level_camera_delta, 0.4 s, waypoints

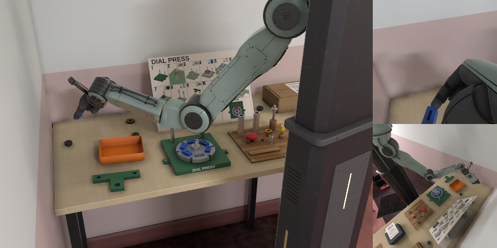R -419 696 1408, -63 76 15, 24 0 97, 15, tips 20 34 148, 20 81 150, 8 54 76, -14 52 68. Base. Camera 1588, -1 47 88, 100 1 0

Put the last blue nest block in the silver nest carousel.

R500411500500500500485t502514496i502486497m500499501r500499500 B500500500
